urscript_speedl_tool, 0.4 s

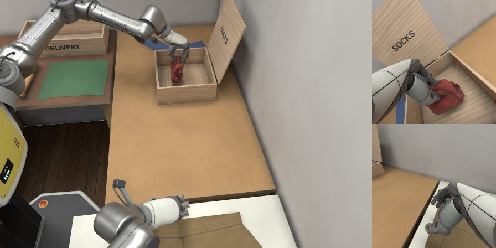R -53 766 348, -7 88 46, 99 0 15, 53, tips 13 16 134, 25 85 135, 6 85 135, -11 86 131. L -20 757 1011, -1 100 0, -99 -1 -11, 5, tips 16 -33 135, 24 -53 135, 6 -55 137, -12 -52 131. Base. Camera 1697, 1 76 65, 100 -1 0

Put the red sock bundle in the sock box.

speedl(in_tool([0.000, 0.000, 0.000, 0.00, 0.00, 0.00]), a=5) # right
rq_move(124) # right
set_thumb([0.000, 0.000, 0.000]) # right
set_index([0.000, 0.000, 0.000]) # right
set_middle([0.000, 0.000, 0.000]) # right
set_ring([0.000, 0.000, 0.000]) # right
speedl(in_tool([0.000, -0.026, 0.113, 0.00, 0.00, 0.00]), a=5) # left
rq_move(255) # left
set_thumb([0.000, 0.000, 0.000]) # left
set_index([0.000, 0.000, 0.000]) # left
set_middle([0.000, 0.000, 0.000]) # left
set_ring([0.000, 0.000, 0.000]) # left
set_base([0.000, 0.000, 0.000])
